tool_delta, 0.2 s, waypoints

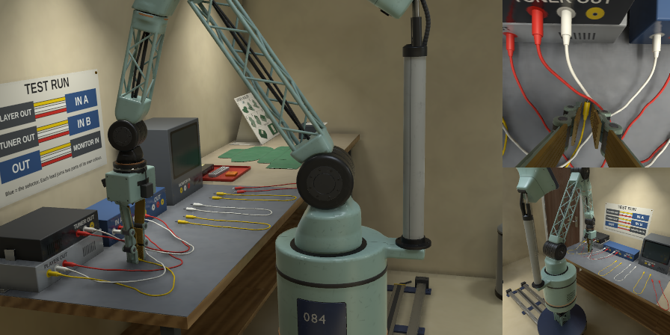R -351 609 1643, -3 100 2, 44 0 90, 20. Base. Camera 1434, -1 23 97, 100 5 0

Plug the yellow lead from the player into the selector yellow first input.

R500500500500500500480 B500500500
